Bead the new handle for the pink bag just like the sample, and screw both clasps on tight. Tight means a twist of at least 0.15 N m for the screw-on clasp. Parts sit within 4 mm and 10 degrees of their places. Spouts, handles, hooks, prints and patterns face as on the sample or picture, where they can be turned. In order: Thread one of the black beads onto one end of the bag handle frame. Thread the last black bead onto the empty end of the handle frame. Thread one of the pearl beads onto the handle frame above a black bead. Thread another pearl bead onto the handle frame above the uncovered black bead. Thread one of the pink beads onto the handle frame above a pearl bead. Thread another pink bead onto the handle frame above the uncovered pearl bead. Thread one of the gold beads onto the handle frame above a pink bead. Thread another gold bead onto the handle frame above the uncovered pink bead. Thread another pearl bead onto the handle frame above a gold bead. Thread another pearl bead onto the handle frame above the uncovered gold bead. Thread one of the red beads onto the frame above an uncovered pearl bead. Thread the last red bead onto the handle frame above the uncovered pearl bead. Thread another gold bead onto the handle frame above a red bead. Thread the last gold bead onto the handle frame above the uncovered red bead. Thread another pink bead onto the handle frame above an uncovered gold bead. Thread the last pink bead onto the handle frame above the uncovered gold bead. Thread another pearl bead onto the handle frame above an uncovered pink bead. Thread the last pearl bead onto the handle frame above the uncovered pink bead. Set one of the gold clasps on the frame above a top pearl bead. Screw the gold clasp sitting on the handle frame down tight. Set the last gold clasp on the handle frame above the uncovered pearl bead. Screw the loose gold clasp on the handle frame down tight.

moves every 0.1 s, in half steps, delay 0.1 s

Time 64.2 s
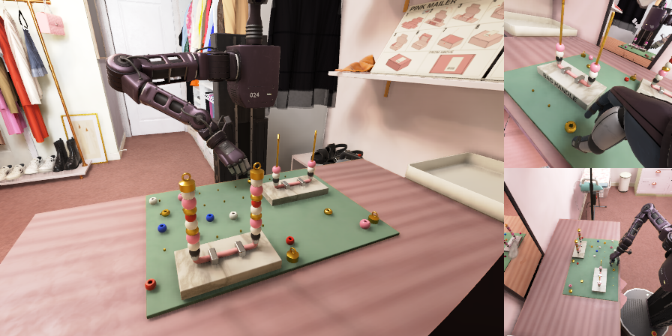C524 R495581420533591526563500422021t513516605i513562606m506537562r492534555l482533550e408511439

R515514506
R522524509
R524530510
R519530507
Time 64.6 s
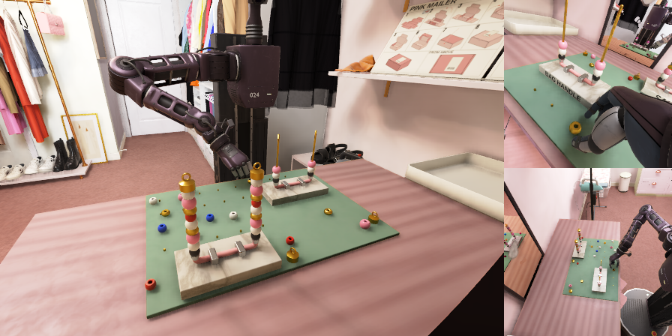C524 R498584421533591526563500422021t513516605i513562606m506537562r492534555l482533550e410512436

R511526504
R505514504
R503504503
hold
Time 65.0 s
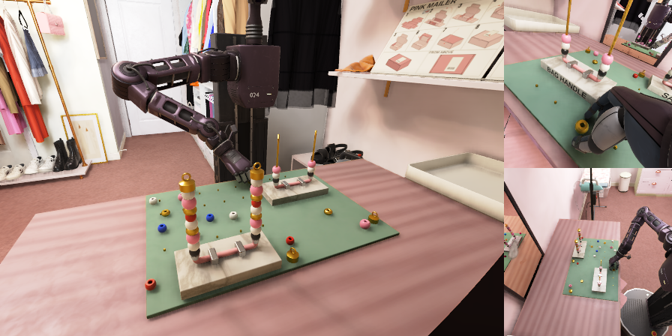C524 R500588422533591526563500422020t513516605i513562606m506537562r492534555l482533550e413515434

Rt500500499
hold
hold
R502498501t500501500
R502496501
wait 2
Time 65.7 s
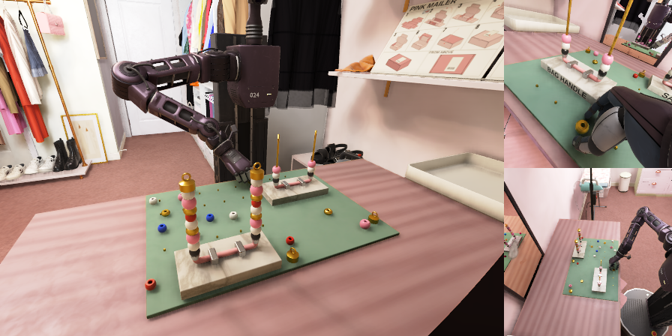C524 R500588421533591526563500422020t513517604i513562606m506537562r492534555l482533550e413515434

hold
Rt500504501i500494500
hold
Rt500505500i500494500
Rt500506500i500494500
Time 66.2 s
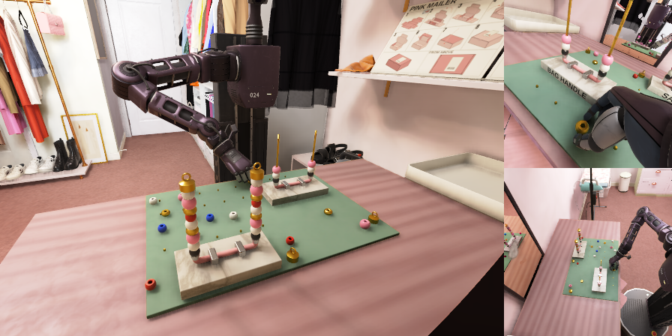C524 R500588422533591526563500422013t513521605i513556606m506537562r492534555l482533550e413515434

Rt500506500i500494500
Rt500505500i501493500
Rt500503499i500496499
Rt500508497i501492497m500500499r500500499l500500499
